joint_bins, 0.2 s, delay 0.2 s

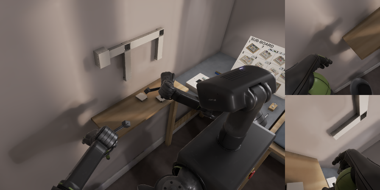R joints 41 28 -39 113 154 114 -131, 525 -300 1006, 22 -51 -83, 68 -53 51, 43, tips 15 7 125, 15 86 126, 6 44 74, -10 40 66, -21 39 60. L joints 91 67 -88 134 -122 78 -110, 420 228 997, 0 0 -100, -100 0 0, 96, tips 15 12 123, 21 -106 124, 4 -106 125, -13 -107 122, -28 -104 102. Torso joints 423. Base. Camera -69 434 1769, 54 -50 -68, -67 -74 1

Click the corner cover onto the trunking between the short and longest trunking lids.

122 102 153 117 108 128 124 113 128 128 128 128 128 128 128 128 128 128 128 128 128 128 128 128 128 128 128 128 128 128 255 128 128 128 128 128 128 128 128 128 128 128 128 128 128 128 128 128 128 128
